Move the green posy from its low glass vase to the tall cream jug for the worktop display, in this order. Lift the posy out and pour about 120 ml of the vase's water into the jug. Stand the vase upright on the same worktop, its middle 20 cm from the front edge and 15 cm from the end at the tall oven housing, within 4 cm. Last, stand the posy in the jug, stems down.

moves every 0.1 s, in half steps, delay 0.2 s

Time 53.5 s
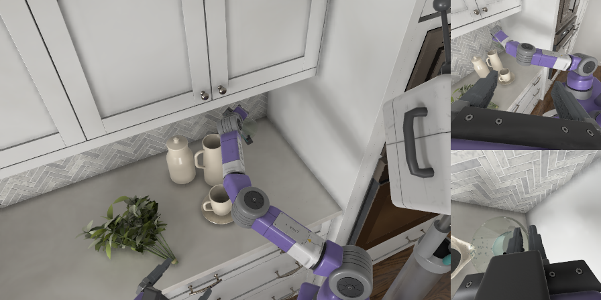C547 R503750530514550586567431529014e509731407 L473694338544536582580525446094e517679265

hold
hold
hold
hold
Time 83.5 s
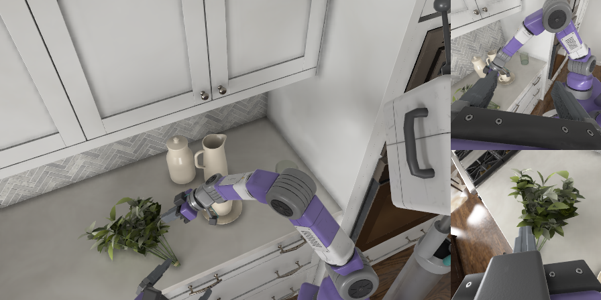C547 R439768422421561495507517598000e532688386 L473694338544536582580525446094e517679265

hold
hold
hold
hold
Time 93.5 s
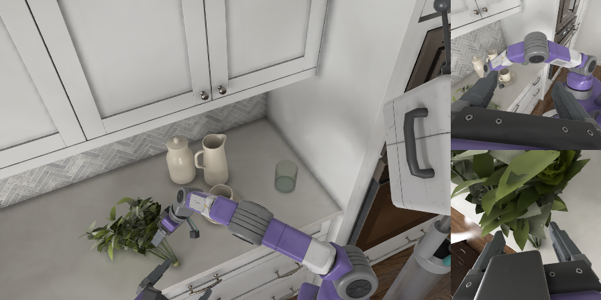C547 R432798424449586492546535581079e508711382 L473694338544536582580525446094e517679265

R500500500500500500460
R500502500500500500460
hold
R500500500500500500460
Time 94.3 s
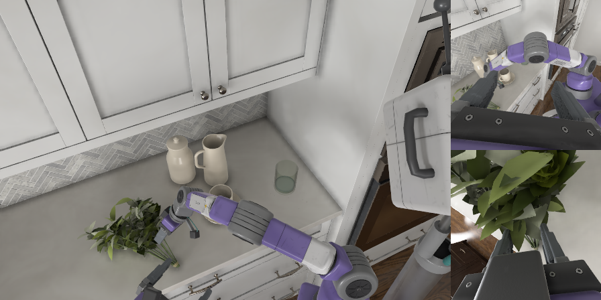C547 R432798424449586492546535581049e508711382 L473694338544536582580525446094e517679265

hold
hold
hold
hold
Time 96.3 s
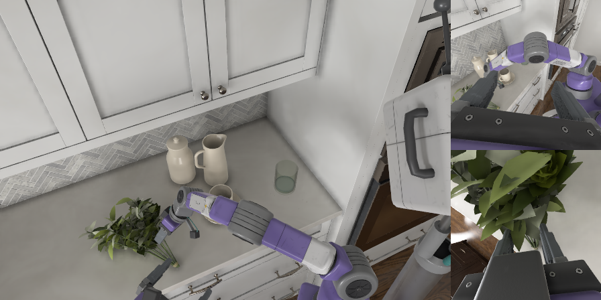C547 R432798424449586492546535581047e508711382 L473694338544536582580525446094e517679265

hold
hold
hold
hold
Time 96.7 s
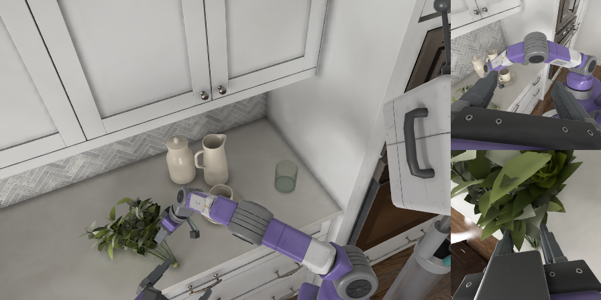C547 R432798424449586492546535581047e508711382 L473694338544536582580525446094e517679265

hold
hold
hold
hold
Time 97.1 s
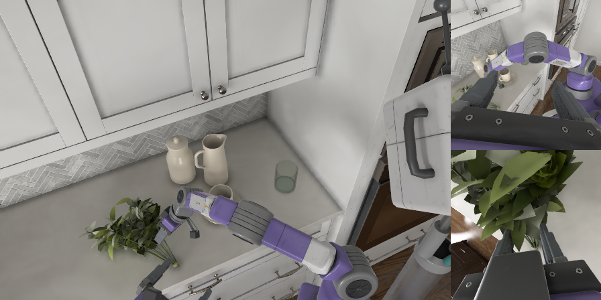C547 R432798424449586492546535581047e508711382 L473694338544536582580525446094e517679265

hold
hold
hold
hold
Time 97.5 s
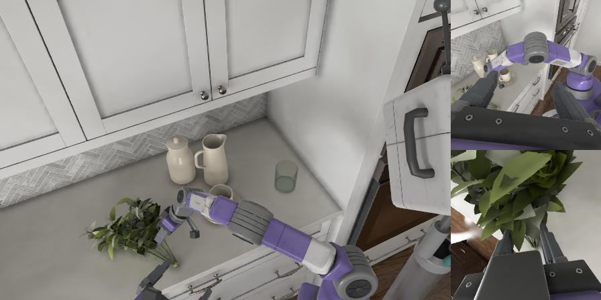C547 R432798424449586492546535581047e508711382 L473694338544536582580525446094e517679265

hold
hold
hold
hold
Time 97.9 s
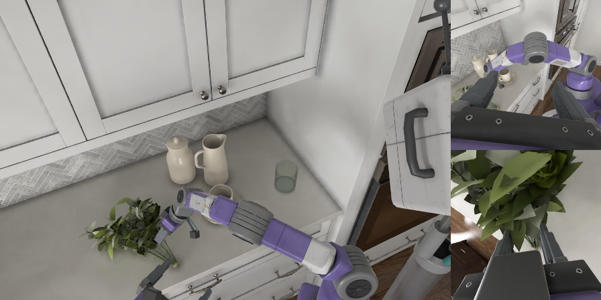C547 R432798424449586492546535581047e508711382 L473694338544536582580525446094e517679265

hold
hold
hold
hold
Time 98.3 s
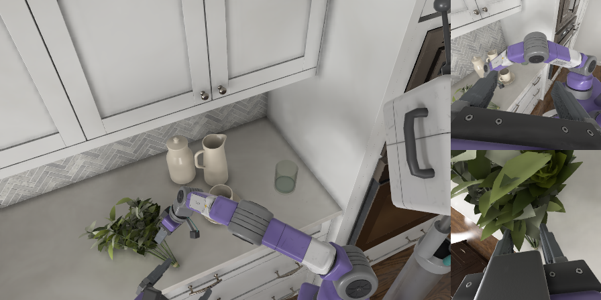C547 R432798424449586492546535581047e508711382 L473694338544536582580525446094e517679265

hold
hold
hold
hold
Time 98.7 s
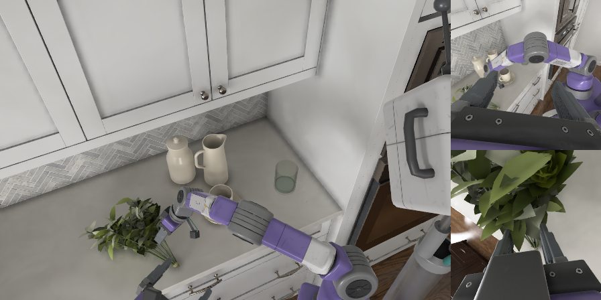C547 R432798424449586492546535581047e508711382 L473694338544536582580525446094e517679265

hold
hold
hold
hold
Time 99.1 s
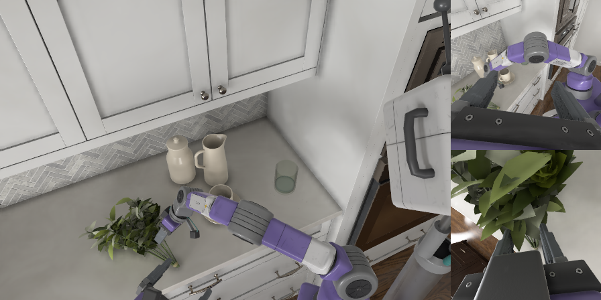C547 R432798424449586492546535581047e508711382 L473694338544536582580525446094e517679265

hold
hold
hold
hold
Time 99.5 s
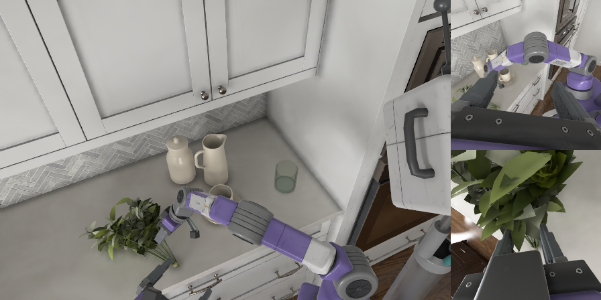C547 R432798424449586492546535581047e508711382 L473694338544536582580525446094e517679265

hold
hold
hold
hold
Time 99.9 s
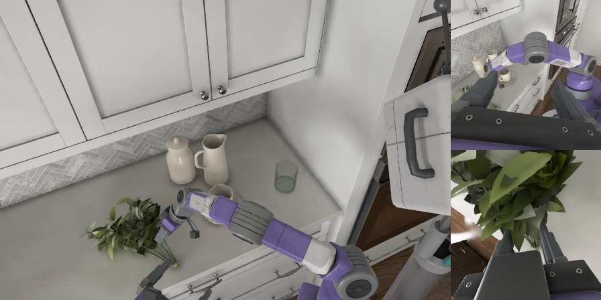C547 R432798424449586492546535581047e508711382 L473694338544536582580525446094e517679265

hold
hold
hold
hold
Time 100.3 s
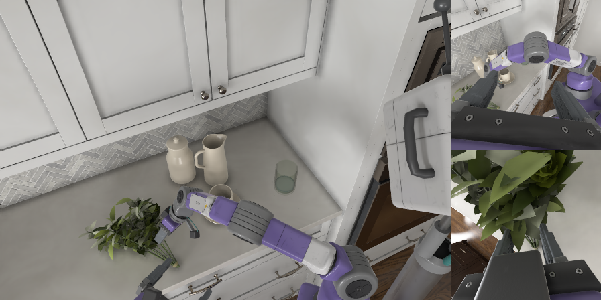C547 R432798424449586492546535581047e508711382 L473694338544536582580525446094e517679265

hold
hold
hold
hold
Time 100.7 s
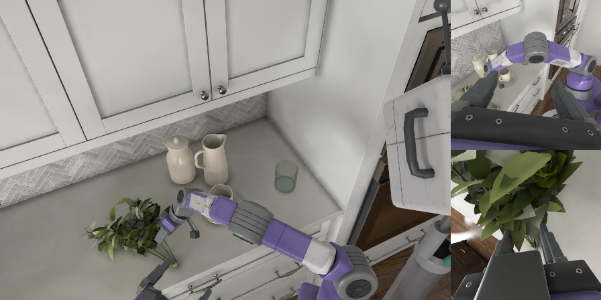C547 R432798424449586492546535581047e508711382 L473694338544536582580525446094e517679265

hold
hold
hold
hold
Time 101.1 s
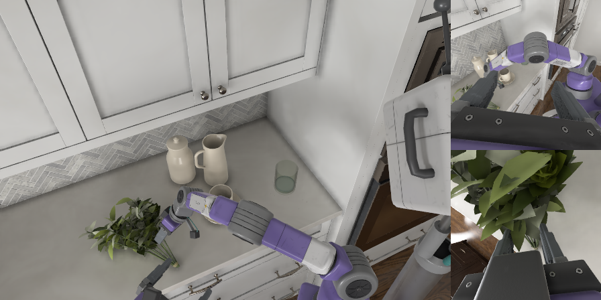C547 R432798424449586492546535581047e508711382 L473694338544536582580525446094e517679265

R502486500504500502500
R504470498506498506500
R504460496507496511500
R506456496509494513500
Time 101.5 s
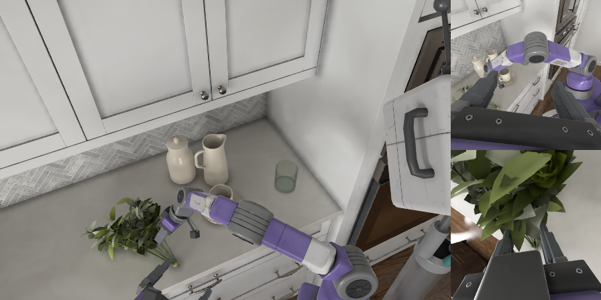C547 R433797424448585493546535582047e509709381 L473694338544536582580525446094e517679265

R508450497513494515500
R508444495515492519500
R513440493514488521500
R515438493516484523500
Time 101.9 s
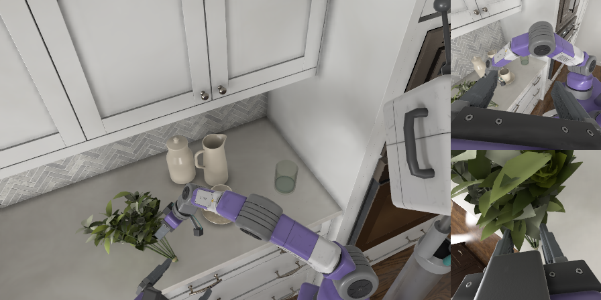C547 R434787423440580497539532586047e516699380 L473694338544536582580525446094e517679265

R515444493516482523500
R515452493516480521500
R514456497519480520500
R514460497519480520500
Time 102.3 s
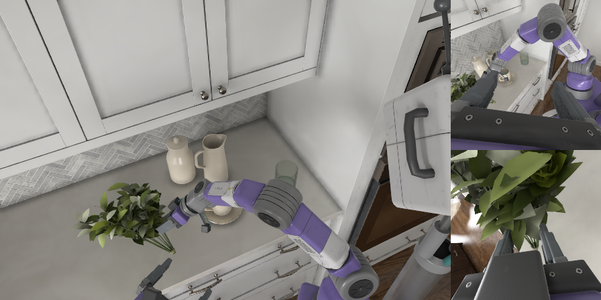C547 R437775421428569498523527593047e528690384 L473694338544536582580525446094e517679265

R516462499521482518500
R518464501523482516500
R520466504525482516500
R524466506527484514500
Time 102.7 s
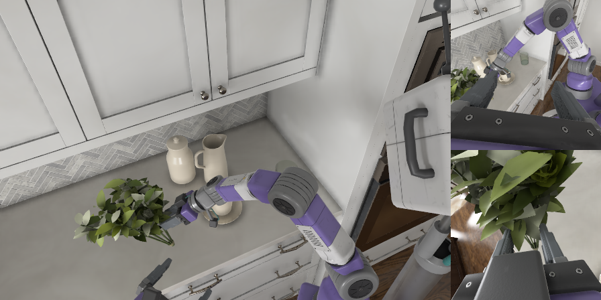C547 R441766421419559496507515599047e536685387 L473694338544536582580525446094e517679265

R525466508529488512500
R527466510529490510500
R529470514531492508500
R531470516534496507500
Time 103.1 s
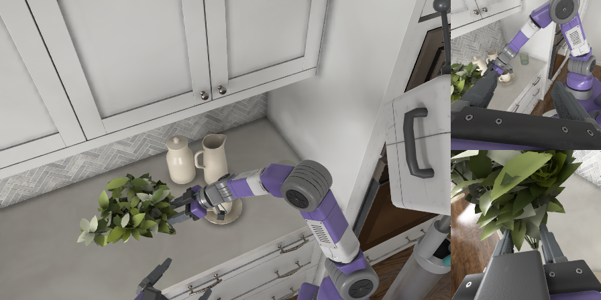C547 R446759423414552499495495600047e544681388 L473694338544536582580525446094e517679265

R533472519534500507500e539482489
R534474521532504504500
R536478523532508503500
R538480527532510503500
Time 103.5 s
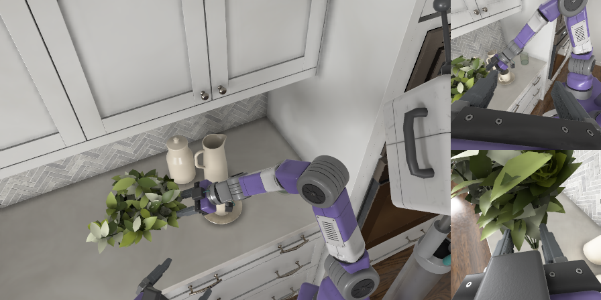C547 R453753426412546509494471595047e552678387 L473694338544536582580525446094e517679265

R538484529532510501500
R536486531532512501500
R536488531530514500500
R533488535530514498500
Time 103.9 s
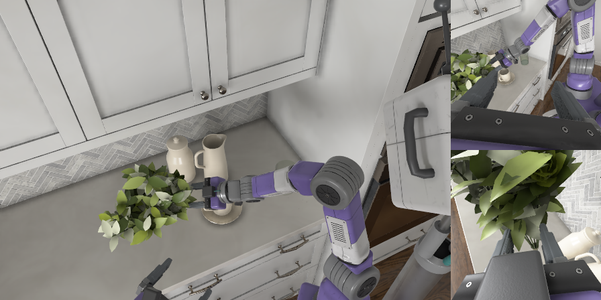C547 R461749432413542525501450586047e557675382 L473694338544536582580525446094e517679265

R531490537532514499500
R529492538532514499500
R525494540532512499500
R523496542532512499500
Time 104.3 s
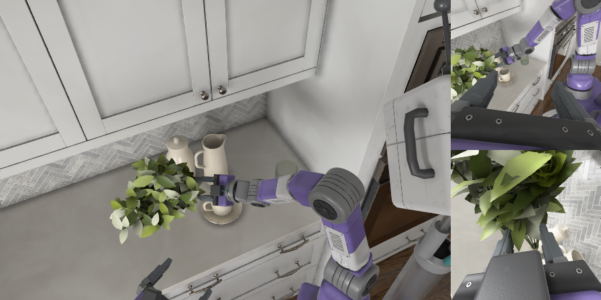C547 R468747440417534543509431572047e550676370 L473694338544536582580525446094e517679265

R522498546530512500500e428532468
R520500548530514500500e425538478
R516502551530514500500e427544490
R512502551528514502500e430546503
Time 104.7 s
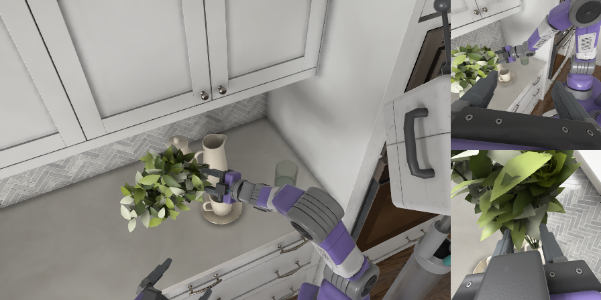C547 R473746449421523557514416553047e535682364 L473694338544536582580525446094e517679265

R509502543520510504500e443540510
R505502533514508503500e461530511
R503502516508504503500e479518506
R502500504
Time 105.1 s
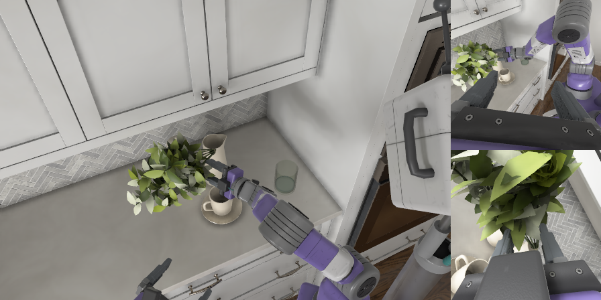C547 R475747459427511567519409536047e523691365 L473694338544536582580525446094e517679265

hold
hold
hold
hold
